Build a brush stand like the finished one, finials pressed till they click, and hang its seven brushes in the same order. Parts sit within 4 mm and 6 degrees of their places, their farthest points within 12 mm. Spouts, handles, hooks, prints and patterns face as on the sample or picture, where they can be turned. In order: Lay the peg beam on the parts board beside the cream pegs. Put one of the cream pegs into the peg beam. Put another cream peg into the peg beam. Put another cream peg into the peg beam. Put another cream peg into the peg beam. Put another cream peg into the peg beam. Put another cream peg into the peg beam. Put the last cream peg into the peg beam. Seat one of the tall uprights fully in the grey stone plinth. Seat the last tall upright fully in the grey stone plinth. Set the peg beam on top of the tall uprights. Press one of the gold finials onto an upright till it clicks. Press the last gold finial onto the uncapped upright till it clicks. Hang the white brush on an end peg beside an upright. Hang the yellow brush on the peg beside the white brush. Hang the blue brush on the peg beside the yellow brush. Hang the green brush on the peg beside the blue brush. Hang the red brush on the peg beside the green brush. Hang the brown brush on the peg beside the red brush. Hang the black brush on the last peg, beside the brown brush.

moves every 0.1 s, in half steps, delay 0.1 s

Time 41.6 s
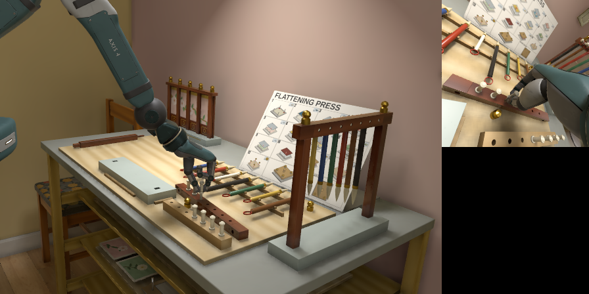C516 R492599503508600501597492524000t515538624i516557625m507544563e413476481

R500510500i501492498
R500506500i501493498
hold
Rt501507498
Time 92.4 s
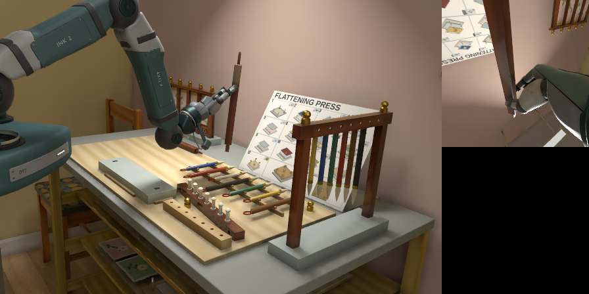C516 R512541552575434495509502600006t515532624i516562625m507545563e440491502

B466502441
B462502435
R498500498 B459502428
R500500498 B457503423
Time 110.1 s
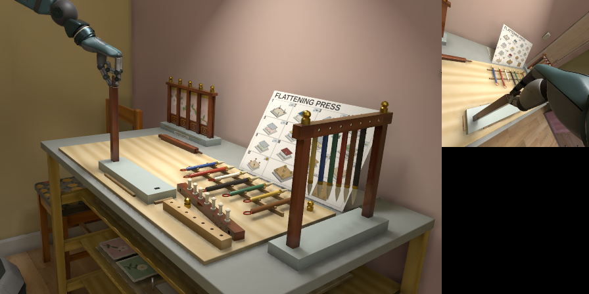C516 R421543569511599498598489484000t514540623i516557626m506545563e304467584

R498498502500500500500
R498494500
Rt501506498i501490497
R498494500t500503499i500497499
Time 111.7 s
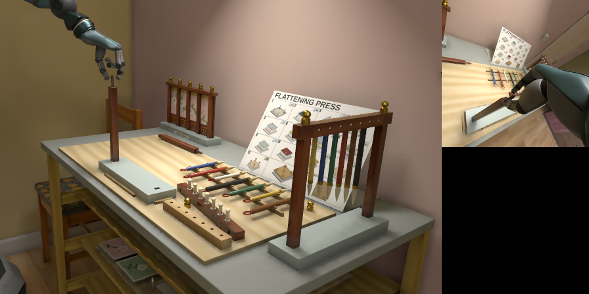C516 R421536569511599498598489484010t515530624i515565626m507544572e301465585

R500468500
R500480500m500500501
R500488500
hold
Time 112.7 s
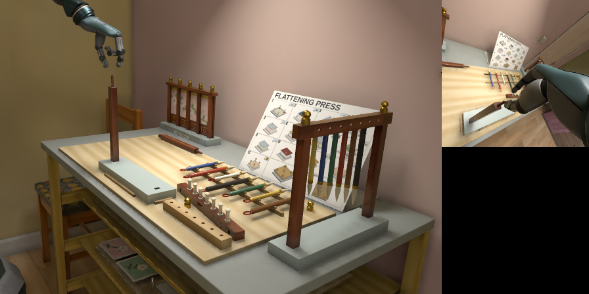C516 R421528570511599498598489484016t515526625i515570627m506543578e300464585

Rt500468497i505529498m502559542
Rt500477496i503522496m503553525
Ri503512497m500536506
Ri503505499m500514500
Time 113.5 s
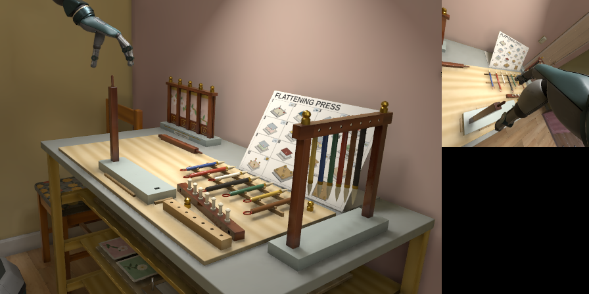C516 R421528570511599498598489484096t515488623i523604625m506606625e300464585

R502500498 B531501543
R504502498 B540502557
R502500502 B547503566
B552503571
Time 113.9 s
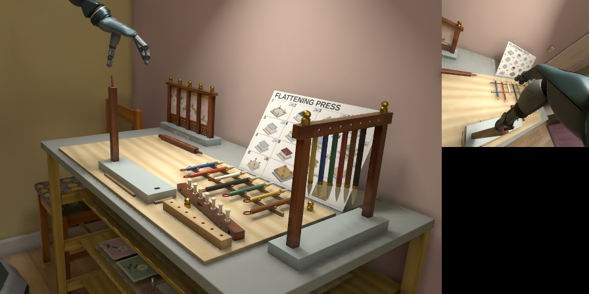C516 R432528583511599500599489497096t515488623i523604625m506606625e309464583

R500500500 B554504573
B551503570
B546503563
B539502552
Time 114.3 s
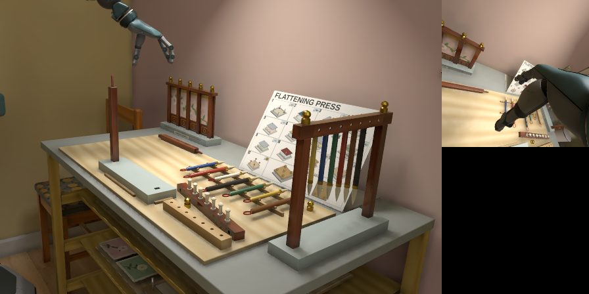C516 R447528606511599502598489517096t515488623i523604625m506606625e326464581

B529501540
B517501523
R496498500
R496498498
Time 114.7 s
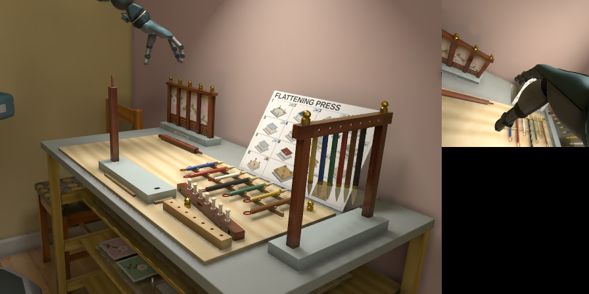C516 R453528619511599503596489527096t515488623i523604625m506606625e337464581

hold
hold
hold
hold
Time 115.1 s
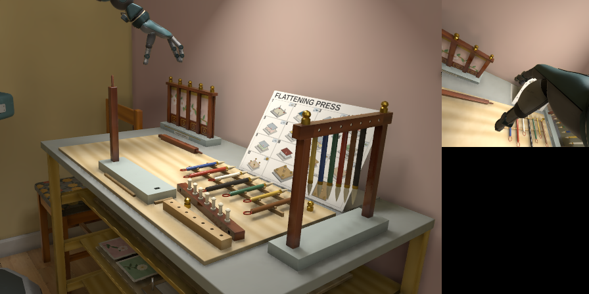C516 R453528618511599503596489527096t515488623i523604625m506606625e337464581

hold
hold
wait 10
R504516504498498500500
R509536513496494500500
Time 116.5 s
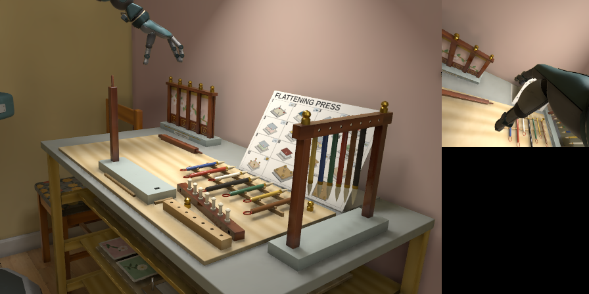C516 R453528618511599503596489527096t515488623i523604625m506606625e337464581

R515568526492488501500
R520594536490484501500t500510501i501495500m500493500
R524616543488480501500t500516501i501488500m500487500
R527622547486480499500t500515501m500487500
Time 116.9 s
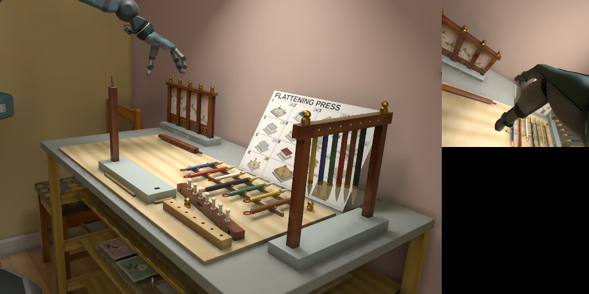C516 R455541622510599499593491535096t515490624i523602625m506605625e343469584

R527626549486478499500t500512500m500487500
R527628549486478499500t500512500i500492499m500488500
R527628549488480499500t500513500i500487500m500488500
R525624547488480499500t500512500i500487500m500488500
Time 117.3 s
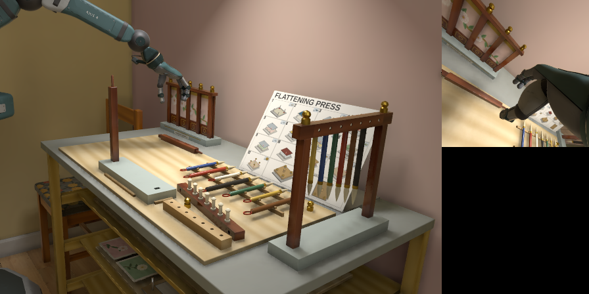C516 R461567632511599490587495550065t515508624i524590625m506587625e355484591

R522614540488482499500t500510500i500488500m500488500
R519602534490484499500t500499500i500499500m501500500
R512580523494490497500t501504499i499497500m500499500
R505558513t500503500i500495500m500496500
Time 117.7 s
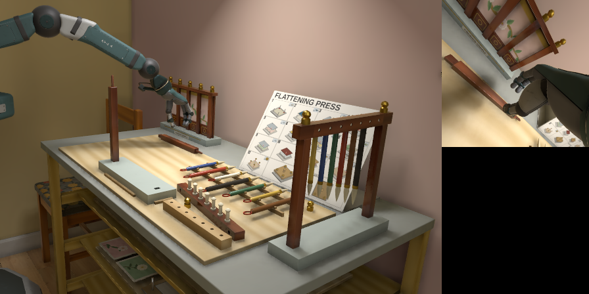C516 R466591640512598484579500561040t515520625i524576625m506575625e364503598

R502534504500498498500i500495500m500495500
R500518502i500496500m500495500
R500508500500500500500t500503500m500499500
Rt500499500i500501500
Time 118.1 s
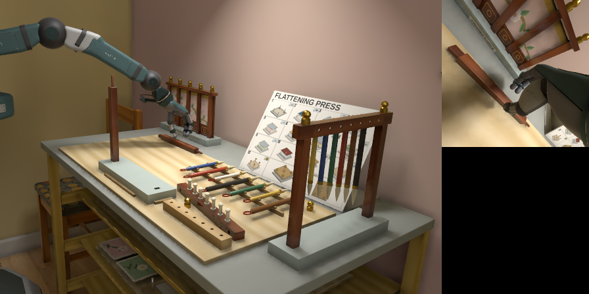C516 R467600642514598483578500563034t515523624i524572625m506572625e366510599

R500502500t500500499i500499500m500499500
Rt500499500m500499500
Ri500499500
hold
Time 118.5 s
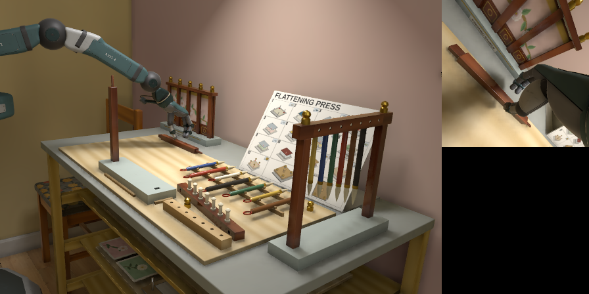C516 R467600642514598483578500563033t515523624i524570625m506570625e366511599

hold
R500508498
R500518498
R500530500
R500534500t500505500i500495500m500495500
R500526500
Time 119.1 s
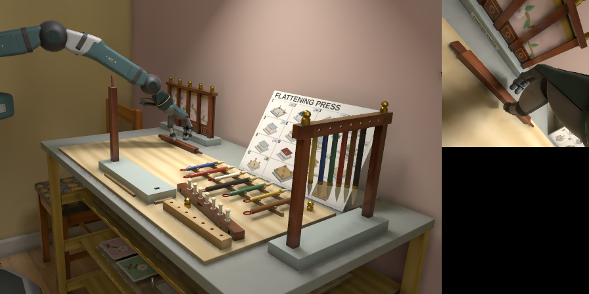C516 R467604642513598483578500563033t515523624i524570625m506570625e366513599

R500514500t500505500i500495500m500495500
Rt500505500i500495500m500495500
Rt500504500i500495500m500495500
Rt500504500i500495500m500495500
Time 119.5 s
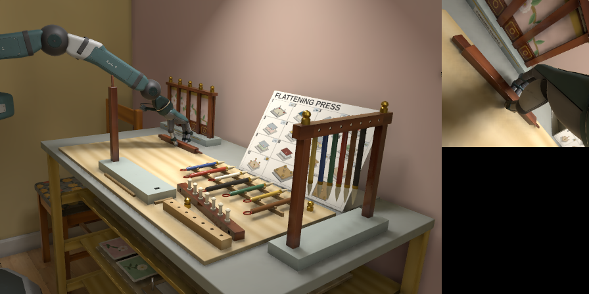C516 R467608642514598483578500563021t515528624i524564625m506564625e367515599

Rt500505498i500498499m500498499
Rt501515495i499494498m500495497
Rt502525491i498490496m499490495
Rt503526490i498488496m499488495
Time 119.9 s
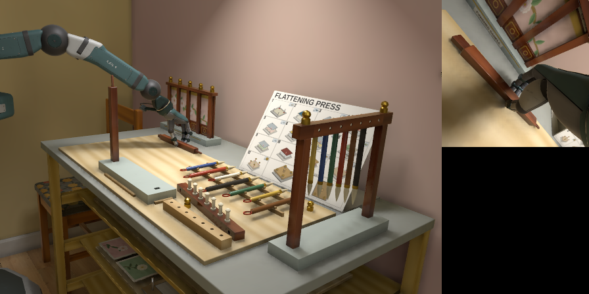C516 R467608642514598483578500563017t515530624i524562625m506562625e367515599

Rt503526490i498487495
R500496500m500487494
R500482500
R500462496
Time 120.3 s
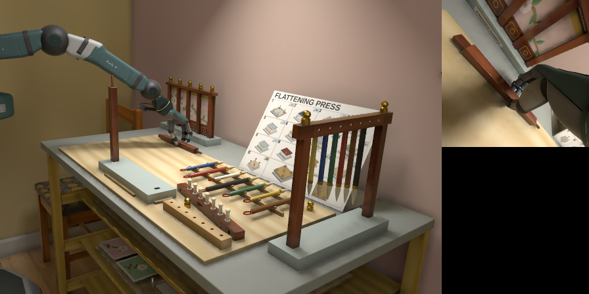C516 R467608642514598483578500563015t515532624i524562625m506562625e367515599

R502438476498498496500
R507420452495498493500
R512422423491496489500
R516432399487496487500
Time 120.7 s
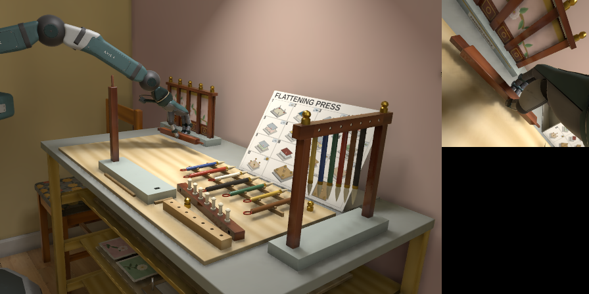C516 R468596637516597482577499563015t515531624i524562625m507562625e365506597

R520444385486496484500
R518448379484496482500
R519452377484496482500
R519452377482498484500
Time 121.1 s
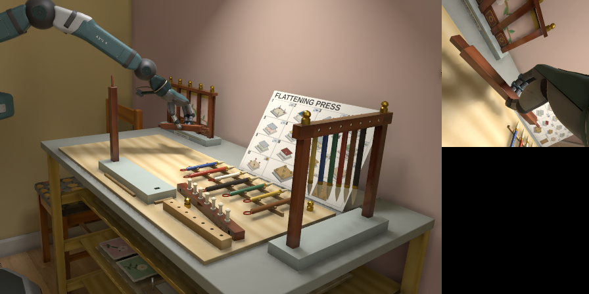C516 R472584615528592473575497566015t515531624i524562625m507562625e363493587

R521454377481498486500
R519456377479498486500
R517458375478498484500
R517456375478498484500
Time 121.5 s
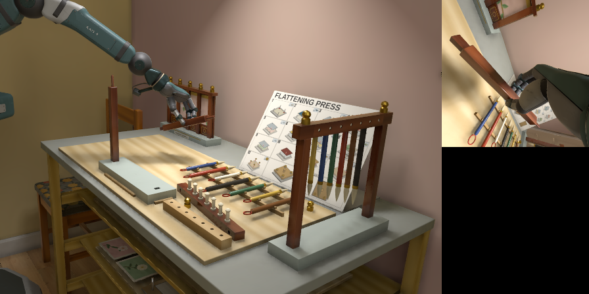C516 R476574590538584462574497568015t515531624i524562625m507562625e360486577

R513458375476498483500
R509460376474498483500
R500464377472500479500
R490466378470500475500
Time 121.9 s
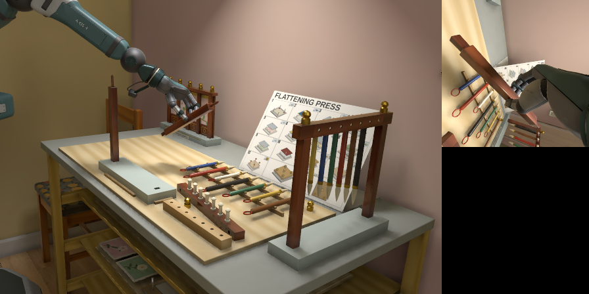C516 R479565564549571449572500569015t515531624i524562625m507562625e358482568

R478472383467500470500
R467478390461500468500
R460488401459500464500
R455498413456502459500
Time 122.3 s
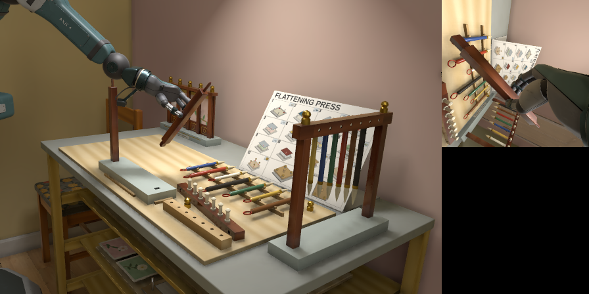C516 R476558540561546435572501569015t515531624i524562625m507562625e354478561

R451506425454504457500t504525490
R451512433454506457500
R456520443460508462500
R463530452465510468500
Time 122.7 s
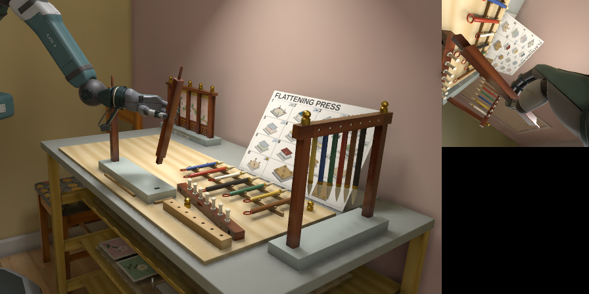C516 R467557524567505426574501567015t516532624i524562625m507562625e356482555

R475536467476508477500
R486538480485504486500
R495528491
R498518496
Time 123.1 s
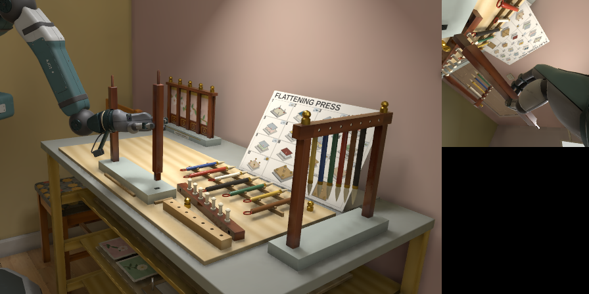C516 R461563517562480424578500563015t516532624i524562625m507562625e363493550

R498508498500500500500
hold
R500502500
hold
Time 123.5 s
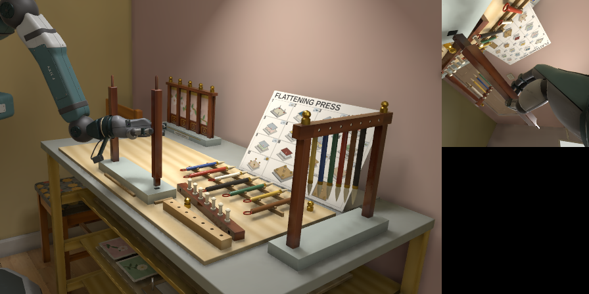C516 R461565517561479424578500562015t516532624i524562625m507562625e364495549

hold
hold
R500502500498500500500
R502506498
R502510498498500500500
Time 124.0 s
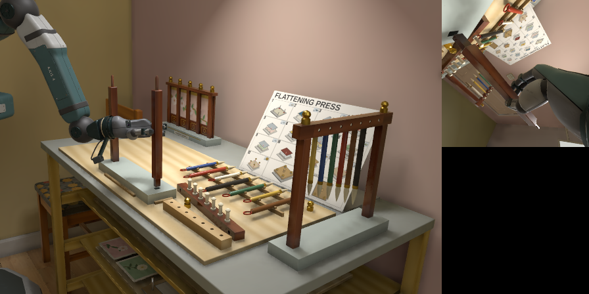C516 R461566517561478424578501562015t516532624i524562625m507562625e364495549

R500510500
R500508500
R500506500
R500504500
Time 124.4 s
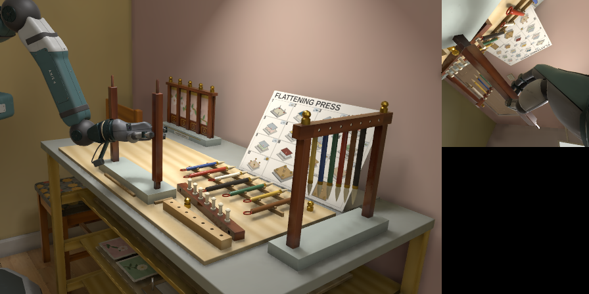C516 R461568517561478424578501562015t516532624i524562625m507562625e365497549

hold
R500504500
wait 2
R498512500
R498518500
R498524500
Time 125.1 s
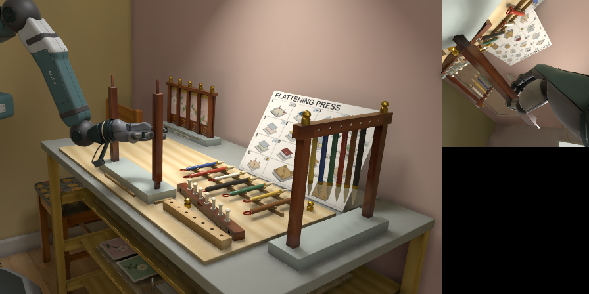C516 R461568517561477424578501562015t515532624i524562625m507562625e365498549

R500528498
R500532498
R498534500t509525491
R498534500
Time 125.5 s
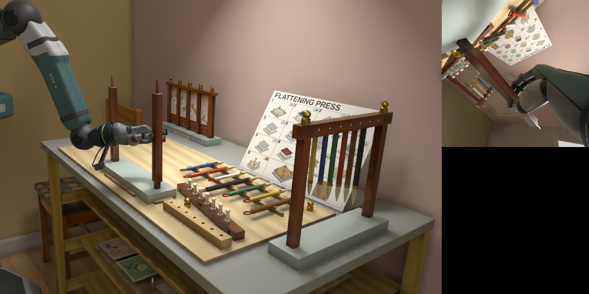C516 R461570517560476424578500562015t511531623i524562625m507562625e366500549

R498530500
R498524500t510526490
R498522500
hold
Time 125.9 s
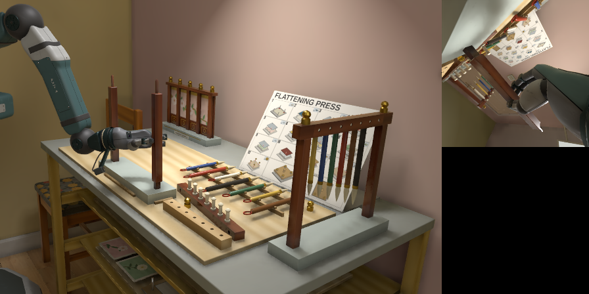C516 R461573517561476424578500562015t512531624i524562625m507562625e367503549

hold
Rt511526490m498487494
hold
Rt509520494i499490497m499490496
R498510500t502507498i500497499m501497499
